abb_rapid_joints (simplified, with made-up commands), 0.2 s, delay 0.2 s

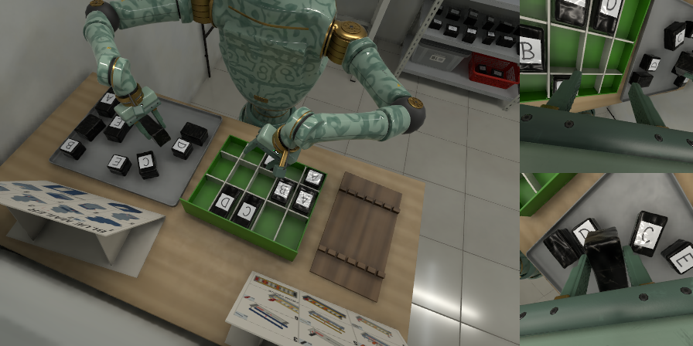R joints 105 52 -85 102 -110 101 -48, 527 -212 147, 2 27 -96, 92 -39 -9, 46. L joints 106 46 -82 102 -96 90 28, 521 128 190, 0 -48 -88, -2 -88 48, 68. Torso joints 227. Base. Camera 937 265 880, -47 -15 -87, -37 93 4
T_ROB_R: MoveAbsJ [105.0,51.7,-84.8,101.7,-109.6,100.9,-47.5], v10, fine, tool0;
T_ROB_R: g_MoveTo 45.7;
T_ROB_L: MoveAbsJ [106.0,46.3,-81.6,101.7,-96.4,90.4,27.6], v10, fine, tool0;
T_ROB_L: g_MoveTo 67.7;
Set_torso [227.4];
Set_base [0.0,0.0,0.0];

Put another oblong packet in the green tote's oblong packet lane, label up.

T_ROB_R: MoveAbsJ [102.2,48.9,-80.5,104.9,-102.8,92.3,-73.5], v200, fine, tool0;
T_ROB_R: g_MoveTo 42.8;
T_ROB_L: MoveAbsJ [101.6,40.8,-73.2,100.8,-90.1,81.3,35.8], v200, fine, tool0;
